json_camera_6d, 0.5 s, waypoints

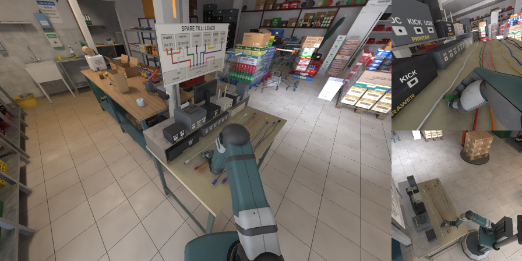R 59 179 975, -61 14 78, 64 -49 59, 4, tips 15 34 125, 16 60 126, 7 45 63. Base. Head -3 39. Camera 770, 0 -77 -63
{"arm": {"position": [0.059, 0.179, 0.975], "rotation": [-0.464, -0.862, -0.207, 0.642, -0.487, 0.592], "gripper": 0.004, "thumb": [0.015, 0.034, 0.125], "index": [0.016, 0.060, 0.126], "middle": [0.007, 0.045, 0.063]}, "base": [0.000, 0.000, 0.000], "head": [-0.053, 0.687]}

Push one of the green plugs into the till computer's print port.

{"arm": {"position": [0.059, 0.179, 0.981], "rotation": [-0.303, -0.883, -0.358, 0.693, -0.462, 0.553], "gripper": 0.000, "thumb": [0.015, 0.049, 0.120], "index": [0.018, 0.044, 0.121], "middle": [0.007, 0.045, 0.062]}, "base": [0.000, 0.000, 0.000], "head": [-0.054, 0.687]}
